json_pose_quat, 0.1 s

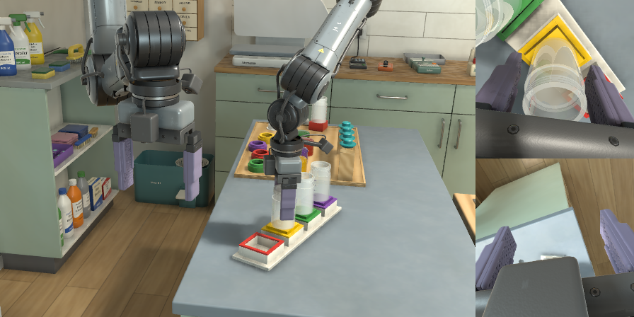R 369 -436 282, 0 0 -100, -94 -35 0, 94. L 313 -18 83, 0 0 -100, 69 -72 0, 68. Base. Camera 931 -964 605, -58 74 -35, 78 63 2
{"right": {"position": [0.369, -0.436, 0.282], "rotation": [0.001, 0.820, -0.572, -0.002], "gripper": 0.094}, "left": {"position": [0.313, -0.018, 0.083], "rotation": [0.001, -0.927, -0.374, -0.002], "gripper": 0.068}, "base": [0.000, 0.000, 0.000]}

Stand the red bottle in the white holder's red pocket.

{"left": {"position": [0.313, -0.018, 0.095], "rotation": [0.000, -0.927, -0.375, -0.002]}}
